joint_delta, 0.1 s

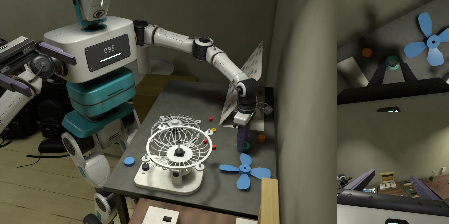R joints 30 60 40 137 -101 89 31, 414 -350 501, 96 22 -15, 20 -97 -14, 128. L joints 81 22 -93 46 -92 79 36, 620 238 17, 1 0 -100, 19 -98 0, 49. Torso joints 354. Base. Camera 1047 -591 773, -60 59 -54, 73 68 -6

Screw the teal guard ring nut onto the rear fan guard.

L535516507535507535517490 B500500500
